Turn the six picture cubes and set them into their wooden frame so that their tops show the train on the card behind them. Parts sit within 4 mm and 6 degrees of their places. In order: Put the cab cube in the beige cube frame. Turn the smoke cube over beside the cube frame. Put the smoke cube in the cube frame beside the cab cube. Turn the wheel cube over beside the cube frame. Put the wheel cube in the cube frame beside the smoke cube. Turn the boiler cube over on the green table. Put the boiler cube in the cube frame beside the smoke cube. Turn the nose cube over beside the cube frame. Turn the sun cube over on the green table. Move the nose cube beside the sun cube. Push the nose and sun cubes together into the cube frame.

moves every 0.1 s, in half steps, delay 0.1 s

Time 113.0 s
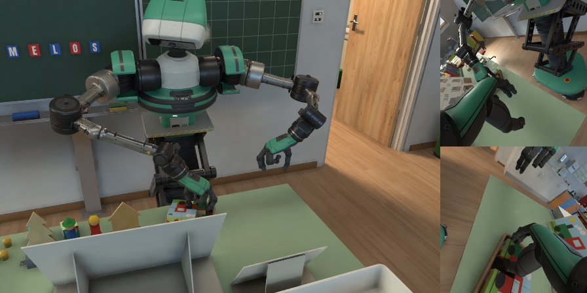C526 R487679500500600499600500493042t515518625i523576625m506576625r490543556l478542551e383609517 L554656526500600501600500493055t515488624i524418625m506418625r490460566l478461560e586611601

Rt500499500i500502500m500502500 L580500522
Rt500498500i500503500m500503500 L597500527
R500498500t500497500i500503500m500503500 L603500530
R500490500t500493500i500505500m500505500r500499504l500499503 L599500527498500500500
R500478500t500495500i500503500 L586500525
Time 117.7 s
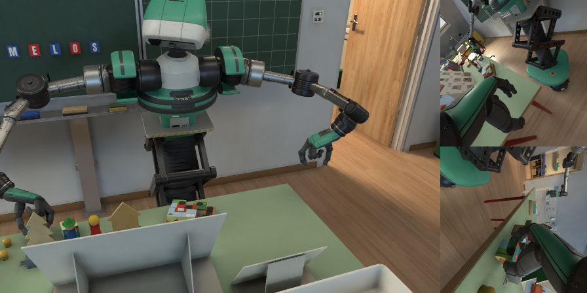C526 R364683474531576444587500549043t515518625i523576625m506576625r490541566l479539559e342603557 L588657536500600500600500493055t515488624i524418625m506418625r490460566l478461560e587608608

Rt500502499i500499500m500498499
Rt500508499i500498500m500497499r500500498l500500499
Rt501514498i500498500m500497499r500500497l501500497
Ri500496499
R500498500t501512498i499494499m500493499r500500497
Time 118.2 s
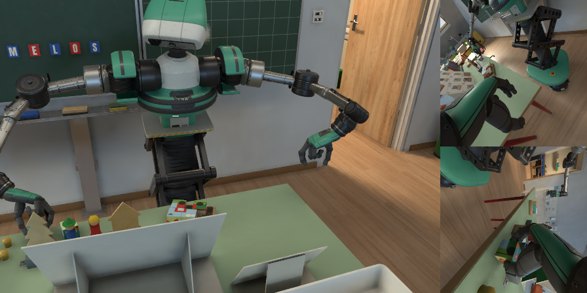C526 R364683474531576444587500549041t516519624i524575625m507575625r490540563l479539557e342603557 L588657536500600500600500493055t515488624i524418625m506418625r490460566l478461560e587608608

R500490500i499493499r500500497l500500498
R500478500l500500498
R502460500r500500497l500500498
R506446501502500500500t500512498r500500497l500501498
R521440505506504501500
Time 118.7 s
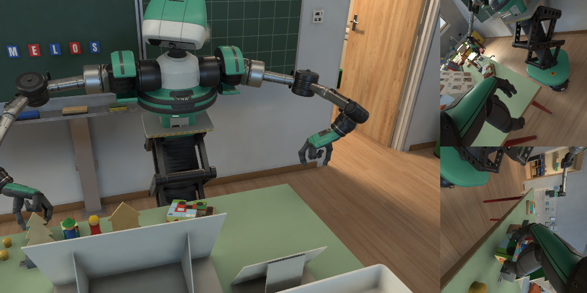C526 R365675474531577444587500549040t516519624i523575625m507574626r490540560l479540554e340601560 L587657536500600500600500493055t515488624i524418625m506418625r490460566l478461560e587608608

R540444509511508505500r500501497l500501498
R570454513517512508500
R595466517525516509500e494500517 Le500500498
R612476521529518508500r499501499l500501499
R620480522532520510500
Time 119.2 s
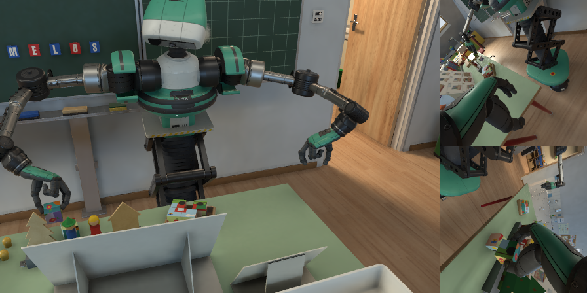C526 R388664479517589458593499536040t516519624i523575625m507574626r490542557l478541552e338599566 L588657536500600500600500493055t515488624i524418625m506418625r490460566l478461560e587608608

R623486526534522510500
R622486524533522508500r500501499
R620490524535522505500
R620492522535522503500
R620492522535522503500
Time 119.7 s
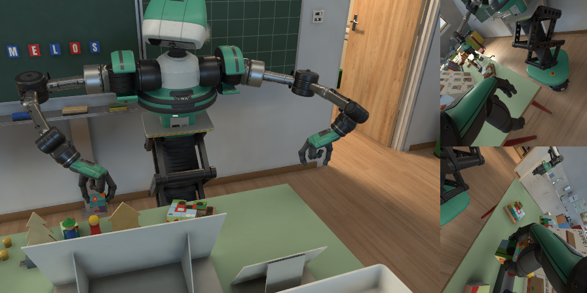C526 R417662486504599483598499518040t516519624i523575625m507574626r490543556l478542551e343600552 L588657536500600500600500493055t515488624i524418625m506418625r490460566l478461560e587608608

R620492524535522503500e544500425
R620494524534522501500e549492427
R618496522534522499500e557496428
R616502523534522499500
R618504522534522497500
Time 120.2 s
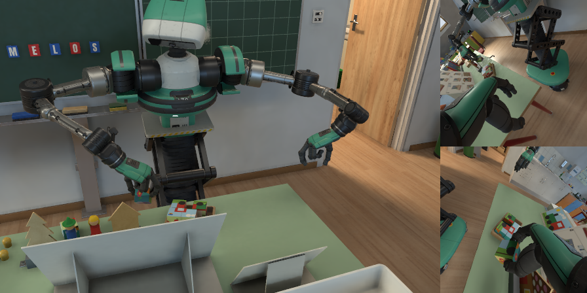C526 R450661494501599515600499497040t515519624i523575625m507574626r490543556l478542551e358600532 L588656536500600500600500493055t515488624i524418625m506418625r490460566l478461560e587608608

R616508523534522495500
R616506523533524493500e568510450
R616508523535524493500e572510454
R614510523533522493500e575518460
R614512523533522491500e574526468
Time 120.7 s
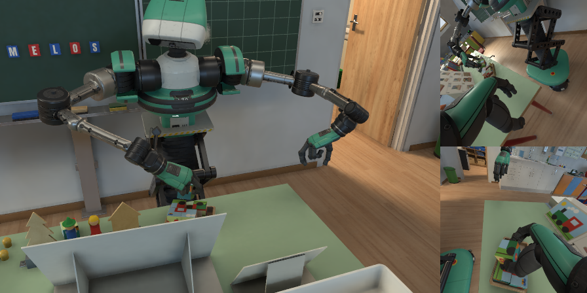C526 R482663501511588545597500476040t515519624i523575625m507574626r490543556l478542551e379604519 L588657536500600500600500493055t515488624i524418625m506418625r490460566l478461560e587608608

R614512523533524490500e573530476
R612516523533524488500e574536482
R608518524530522486500
R593526520524520487500
R575534514521518489500
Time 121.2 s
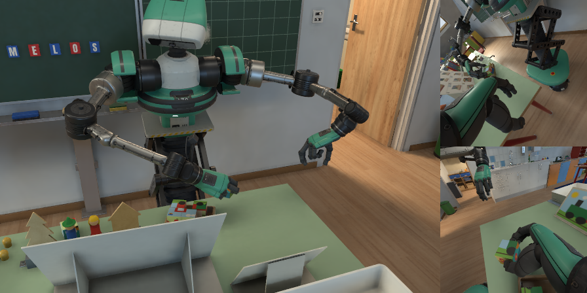C526 R513667509530570565591500458040t515519624i523575625m507574626r490543556l478542551e399614514 L588657536500600500600500493055t515488624i524418625m506418625r490460566l478461560e587608608

R545546508513512494500
R523554505506508497500
R508554501502504498500
R500550500t501509498i500496499m499495498e512528511
R496540499t500503500i500499500m500498500
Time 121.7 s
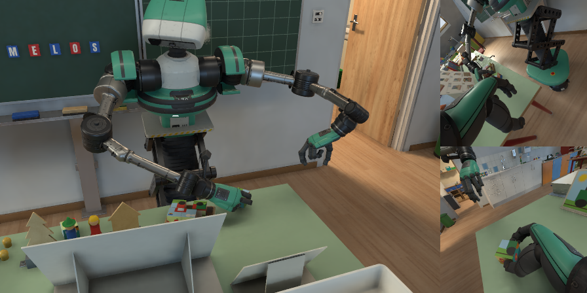C526 R520680511536564568588500453041t515519624i523575625m507574626r490543556l478542551e406625517 L588657536500600500600500493055t515488624i524418625m506418625r490460566l478461560e587608608

R498530500t500499500i500501500m500501500
Rt500499500i500502500m500502500
R498504500t500499500i500502500m500502500
Rt500498500i500503500m500503500
R500500500t500495500i500505500m500506500r500499501l500499501
Rt500491500i500508500m500509500r500497503l500498504
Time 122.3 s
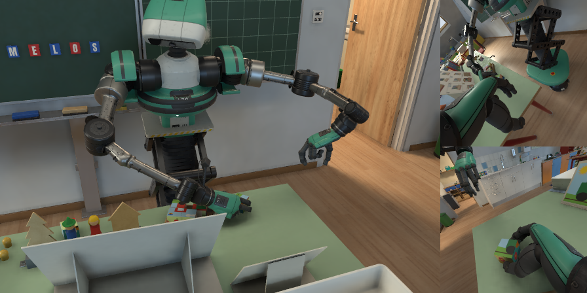C526 R520684510536564568588500453046t515516625i524578625m507578626r490543556l478542551e407628518 L588657536500600500600500493055t515488624i524418625m506418625r490460566l478461560e587608608

Rt500493500r500498506l500499503
Rl501498504
Rr500500503l501498503
Rr500500502l501499503
R498490498r500500502
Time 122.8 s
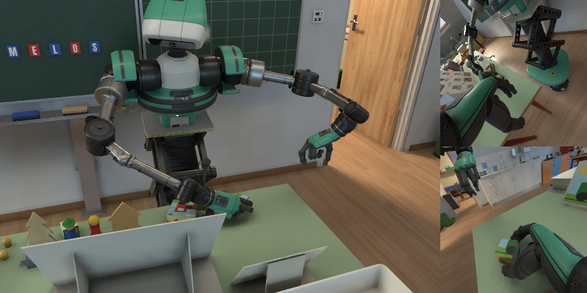C526 R520684510536564567588500453062t515508625i524585625m507586626r490540562l479538557e407628518 L588657536500600500600500493055t515488624i524418625m506418625r490460566l478461560e587608608

R497478494r500500502l500500502
R497460492r500500502
R495446491r500500502
R492436489r500500502l500501501e484458486
R488432487
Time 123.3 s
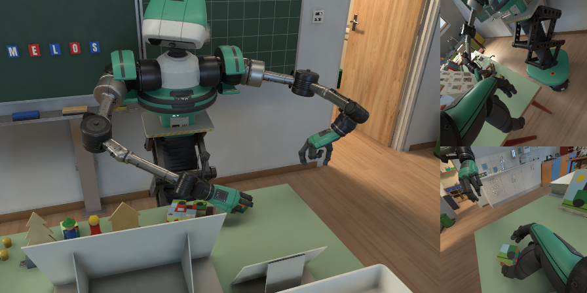C526 R519674509536565567588500453062t515508625i524585625m507586626r490540565l478538559e404621516 L588657536500600500600500493055t515488624i524418625m506418625r490460566l478461560e587608608

R471440492498502502500
R449452499494506503500
R425470510491508505500
R403486517489508508500e405448517
R389494517487510510500
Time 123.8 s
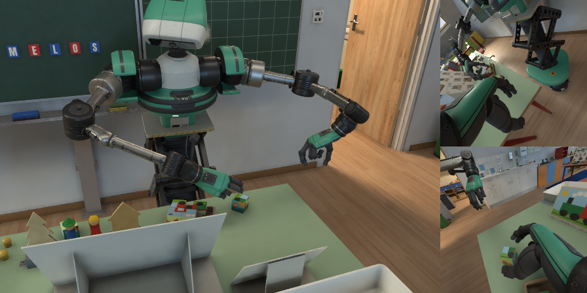C526 R505662508537569562586500448062t515508625i524585625m507586626r490540566l478539560e386608516 L588657536500600500600500493055t515488624i524418625m506418625r490460566l478461560e587608608

R385498514487512510500
R382500506487510510500
R381500498487510512500e406470563
R382502490487510512500e413478570
R383502486487510512500e420492577
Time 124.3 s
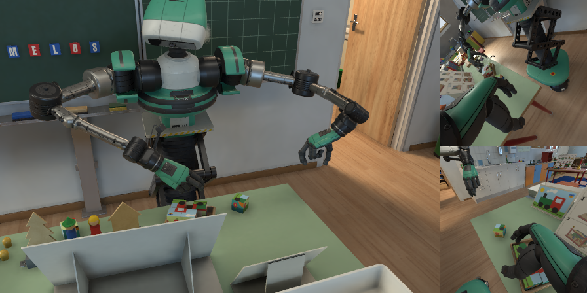C526 R470662509537581546578500438062t515508625i524585625m507586626r490540566l478539560e359599532 L588656536500600500600500493055t515488624i524418625m506418625r490460566l478461560e587608608

R380504482487510512500e428500582
R382502480487512512500
R382502476488512514500
R383502471488510516500
R385502469490510513500
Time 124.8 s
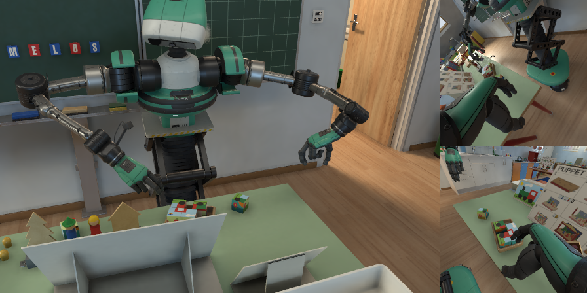C526 R439663502533589532571500429062t515508625i524585625m507586626r490540566l478539560e342600555 L587657536500600500600500493055t515488624i524418625m506418625r490460566l478461560e587608608

R385504467490512513500
R384504463488512516500
R387502459488512516500
R393502452490512513500e494506533
R400502445490512513500e498508518
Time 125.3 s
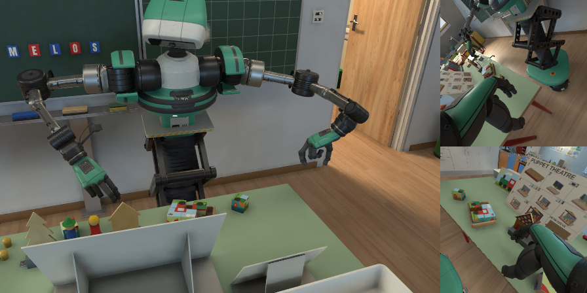C526 R408664491525595519562500421062t515508625i524585625m507586626r490540566l478539560e337602570 L588657536500600500600500493055t515488624i524418625m506418625r490460566l478461560e587608608

R405504440490512515500e500504500
R413508439492510515500e502498488
R433520451493508511500
R453528464495506509500
R473538479497504506500
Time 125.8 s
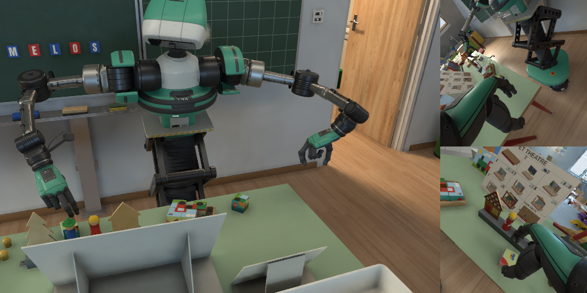C526 R388667477516598511555500416062t515508625i524585625m507586626r490540566l478539560e338602567 L587657536500600500600500493055t515488624i524418625m506418625r490460566l478461560e587608608

R489540491
R496534499
R498522500
R500510500
hold
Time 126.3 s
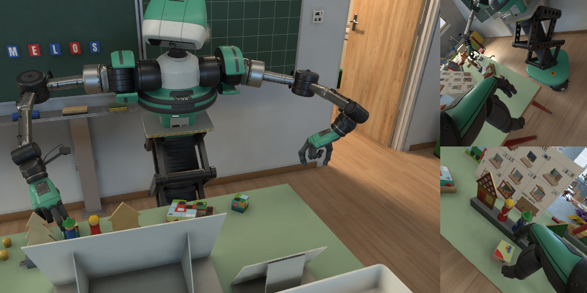C526 R386675475514598510554500416062t515508625i524585625m507586626r490540566l478539560e339602565 L588657536500600500600500493055t515488624i524418625m506418625r490460566l478461560e587608608

R500500502
hold
hold
hold
R504506499t500501500i500499500m500499500
R506514499t500506500i500497500m500497499r500500499l501500499
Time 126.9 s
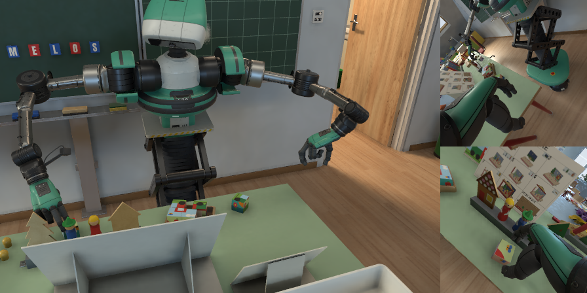C526 R386676475514599509554500416062t515508625i524585625m507586626r490540566l478539560e339602565 L588657536500600500600500493055t515488624i524418625m506418625r490460566l478461560e587608608

R506522499t500502500i500498500m500498500r500501500l501500500
R506526499498500500500t500503500m500498500
R504522501t500506500i500496500m500496500r500500499l500500499
R503516504t500502500i500497500m500497500r500499500l500500501
R500508502t500506500i500492500m500493500
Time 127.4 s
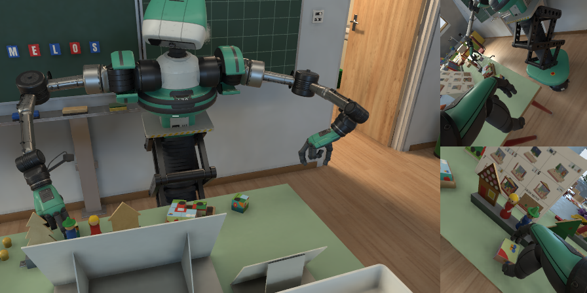C526 R387682475514599509554500416052t515514625i524581625m506582625r490540565l479539559e339602562 L588657536500600500600500493055t515488624i524418625m506418625r490460566l478461560e587608608

Ri500495500r500500501l500500501
R500500500i500495500m500495500
Rt499504500i500495500m500495500
Rt500502500i500498500m500499500
Rt500507499i500497499m500498499r500500498l500500498
Rt501512498i500496499m500496498r500500497
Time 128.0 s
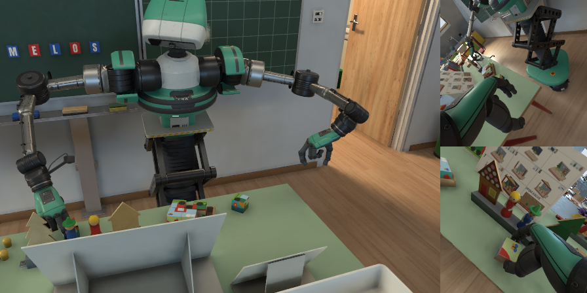C526 R387682475514599509554500416042t515517625i524575626m506575625r490540566l479539560e339602562 L588657536500600500600500493055t515488624i524418625m506418625r490460566l478461560e587608608

R500498500l501500497
R500490500t501512498i499493499m500494499r500500497
R500482502497500504500r500500497l501501497
R499476506490500515500r500500497
R499476508484500528500r500500497l500500498
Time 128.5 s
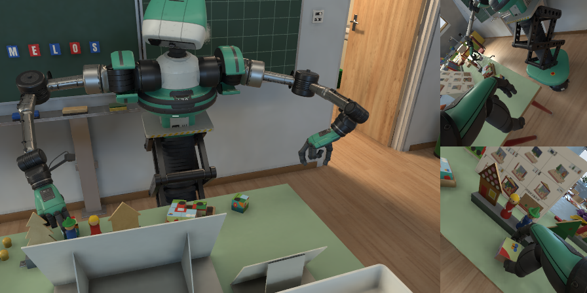C526 R387679475509599505554500416040t515519624i524574625m507575625r490540561l479540555e339601565 L588657536500600500600500493055t515488624i524418625m506418625r490460566l478461560e587608608

R501480510477500539500r500500497l500500498
R501488510472500546500
R501494510470500550500r500501498l500501498
R503498508469500553500
R505502505467500555500
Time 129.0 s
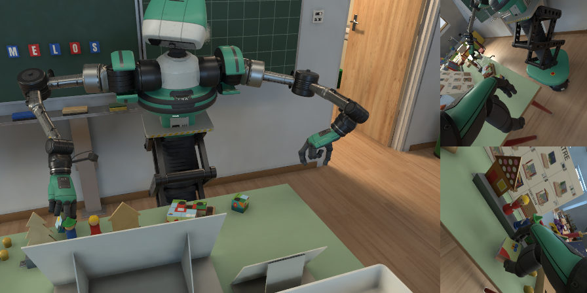C526 R385676477462590477553501415040t515519624i524574625m507575625r491541558l479541553e338601568 L588657536500600500600500493055t515488624i524418625m506418625r490460566l478461560e587608608

R504506503465500555500r499501499l500501498
R503512504470500548500
R503516504477500537500
R502520502485500524500r500501499
R500518500494500513500
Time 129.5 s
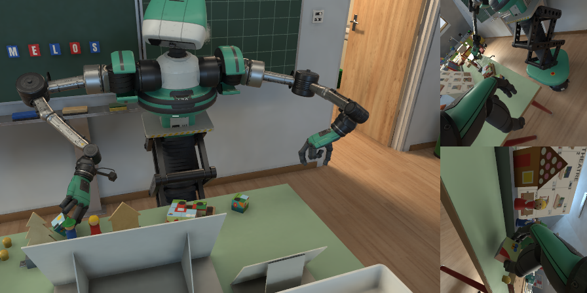C526 R385679477435565460552500414040t515519624i524574625m507575625r490542557l478542551e341603557 L588657536500600500600500493055t515488624i524418625m506418625r490460566l478461560e587608608

R503516504
R511516507
R515518510t501506499i500497499m500497499
R516520512t501500500i501500500m500501500
R513516508t501499500i500501500
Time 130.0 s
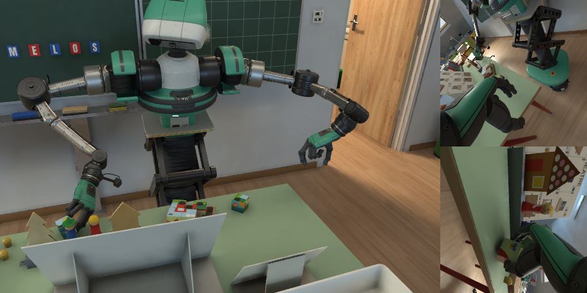C526 R389683479434564460552500414042t515517624i524575625m507575625r490542556l478542551e344604552 L588657536500600500600500493055t515488624i524418625m506418625r490460566l478461560e587608608

R506508503t500499500i500502500m500502500
R500502502t500499500i500503500m500503500
Rt500498500i500503500m500503500
R502494502t500492500i500508500m500508500r500500503l500499503
R504486501t500492500i500508500m500508500r500499504
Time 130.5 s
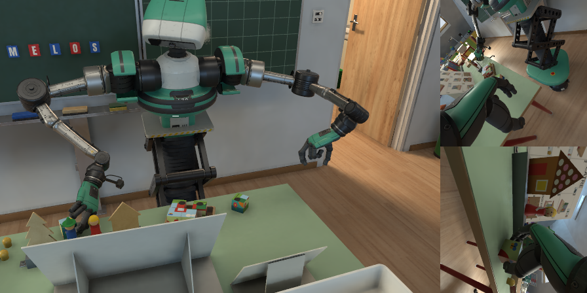C526 R389684479434564460552500414050t515514624i524579625m507579625r490542557l478541551e344605552 L588657536500600500600500493055t515488624i524418625m506418625r490460566l478461560e587608608

R506470503r500497505l501498506
R511454507r500499505
R521446509500500498500r500500504l500500503
R536446511501504496500r500501503l500500502
R556458515503510494500r500500502l500500502
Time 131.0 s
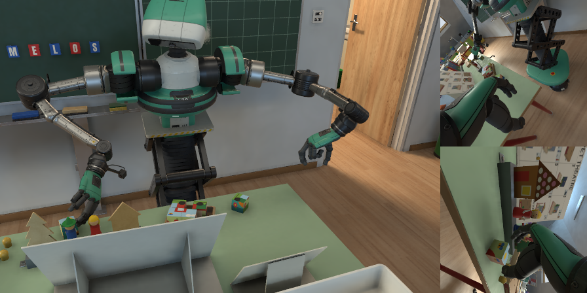C526 R394672482435566461551499414062t515508624i524585625m507585625r490541564l478540557e343603554 L587656536500600500600500493055t515488624i524418625m506418625r490460566l478461560e587608608

R579474518505518489500r500500502e540498426
R595488519508522485500e564496403
R608496520509526481500r500500501l500499501
R614498523507528479500
R616498525507528479500
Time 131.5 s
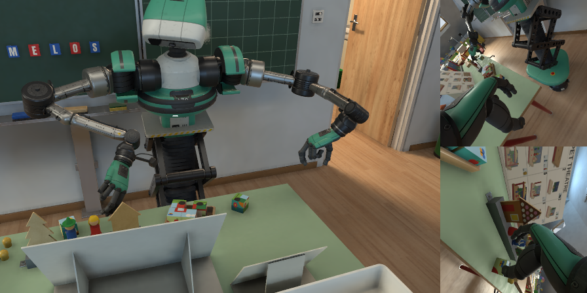C526 R424669489441579481529498404062t515508624i524585625m507586625r490540566l478539560e361604530 L588657536500600500600500493055t515488624i524418625m506418625r490460566l478461560e587608608

R616496525505526479500e602520430
R614494525505526479500e603518442
R614494525503526479500e601522454
R614496523503526477500e600526466
R612498525503526477500e603512472
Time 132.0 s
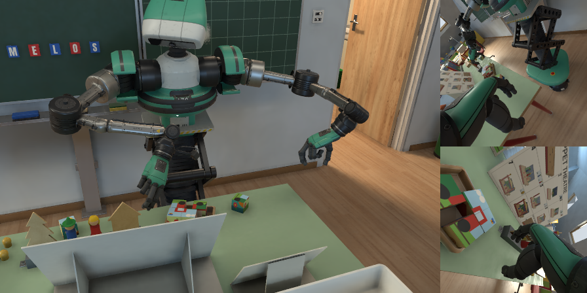C526 R452668495454589496507499400062t515508624i524585625m507586625r490540566l478539560e389610516 L588657536500600500600500493055t515488624i524418625m506418625r490460566l478461560e587608608

R613500527501528478500e610484475
R612502525497528478500e610462481
R612504525497526476500e614452493
R613506527497526476500e607470504
R610506525495528476500e601502515
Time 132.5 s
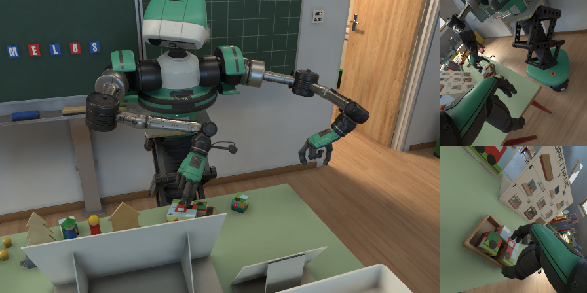C526 R484670503474597504481499402062t515508624i524585625m507586625r490540566l478539560e419603513 L588657536500600500600500493055t515488624i524418625m506418625r490460566l478461560e587608608

R610510525495528478500e594524524
R611512527493526479500
R606514526493524479500e582552539
R596516523491522481500e573556545
R575514520492518485500
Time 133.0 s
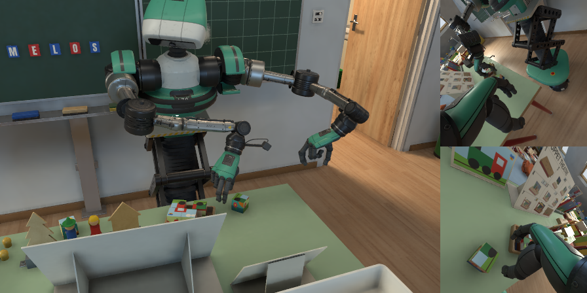C526 R514674510494600502458499409062t515508624i524585625m507586625r490540566l478539560e444613522 L588657536500600500600500493055t515488624i524418625m506418625r490460566l478461560e587608608

R552508513494512489500
R529504506497508492500
R510502503
hold
hold
